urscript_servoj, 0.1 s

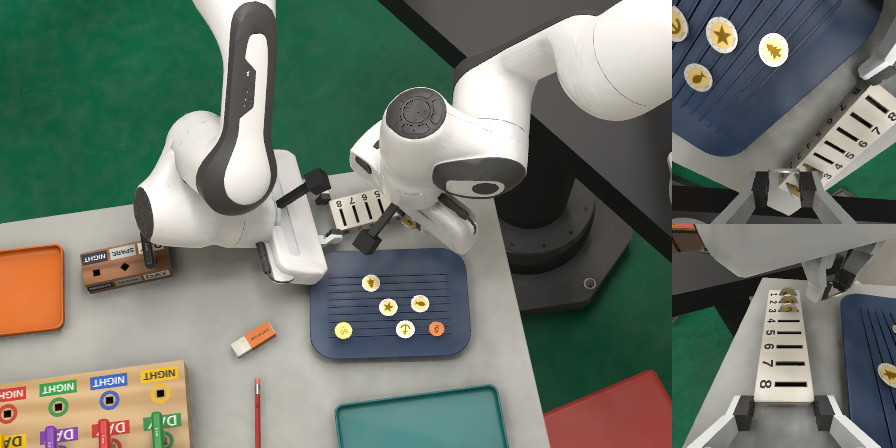R joints 17 55 11 79 34 88 39, 539 24 22, -76 38 -53, 44 90 0, 49. L joints -26 16 54 143 -24 31 54, 461 119 63, -1 0 -100, 10 -99 0, 25. Camera 938 588 1465, -25 -34 -90, -75 66 -4
servoj([0.3027, 0.9512, 0.1974, 1.3853, 0.5953, 1.5359, 0.6770]) # right
rq_move(98) # right
servoj([-0.4484, 0.2731, 0.9359, 2.4891, -0.4245, 0.5366, 0.9444]) # left
rq_move(176) # left

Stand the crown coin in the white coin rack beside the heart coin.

servoj([0.3036, 0.9516, 0.1972, 1.3866, 0.5947, 1.5323, 0.6762]) # right
rq_move(123) # right
servoj([-0.3784, 0.2511, 0.8866, 2.5223, -0.5640, 0.4412, 0.9672]) # left
rq_move(191) # left
